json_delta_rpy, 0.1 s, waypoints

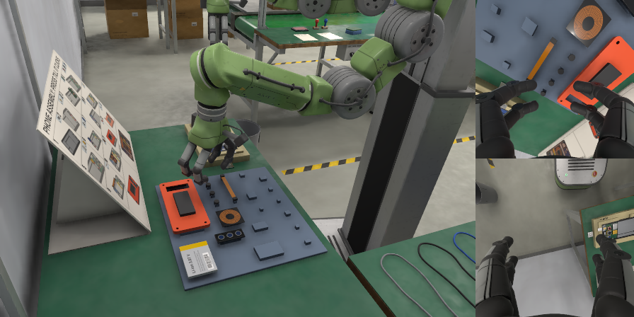R 472 -241 213, 0 0 -100, 0 100 0, 126, tips 18 -74 147, 18 74 147, -18 74 147, -18 -74 147. L 524 255 55, 4 -5 -100, 67 74 -1, 51, tips 18 34 132, 18 -33 133, -18 -33 132, -18 33 132. Camera 557 938 537, -12 -83 -54, -99 12 5

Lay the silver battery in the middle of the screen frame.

{"right": {"position": {"x": 0.0, "y": -0.2, "z": -0.2}}, "left": {"position": {"x": 14.3, "y": 100.6, "z": -5.7}, "rotation": {"roll": 1.8, "pitch": 0.9, "yaw": -16.1}, "thumb": {"thumb_x": 0.0, "thumb_y": -0.3, "thumb_z": 0.5}, "index": {"index_x": 0.0, "index_y": 0.2, "index_z": 0.3}, "middle": {"middle_x": 0.0, "middle_y": -0.3, "middle_z": 0.1}, "ring": {"ring_x": 0.0, "ring_y": 0.3, "ring_z": 0.1}}}
